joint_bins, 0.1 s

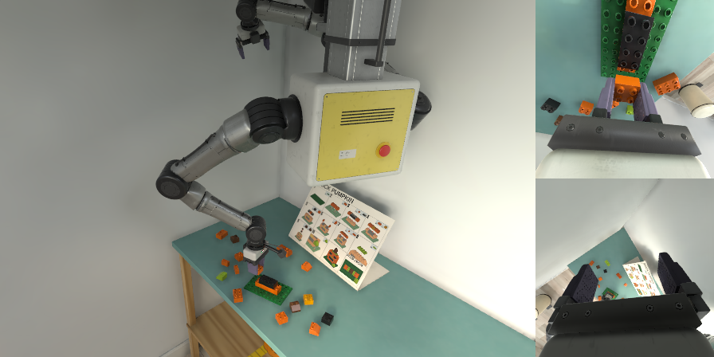R joints 125 -12 -94 55 93 -104 60, 548 118 806, 45 -27 -85, -2 -95 30, 94. L joints 41 44 -126 114 15 -58 -32, 143 225 79, 0 -1 -100, -65 76 0, 31. Torso joints 598. Base. Camera -818 513 947, 85 -29 -44, -31 -95 2

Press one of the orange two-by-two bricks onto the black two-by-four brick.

128 128 128 128 128 128 128 255 128 127 128 127 128 129 128 1 128 128 128 128
